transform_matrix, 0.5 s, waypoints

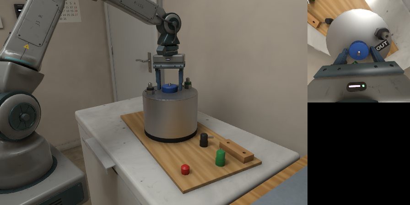R 576 -50 195, 0 0 -100, -51 86 0, 71. Camera -22 -591 416, 65 69 -33, 72 -70 -4
matrix: -0.862 -0.506 0.000 0.576 -0.506 0.862 -0.002 -0.050 0.001 -0.001 -1.000 0.195; gripper: 0.071

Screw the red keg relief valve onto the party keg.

matrix: -0.770 -0.638 0.000 0.562 -0.638 0.770 -0.002 -0.064 0.001 -0.001 -1.000 0.245
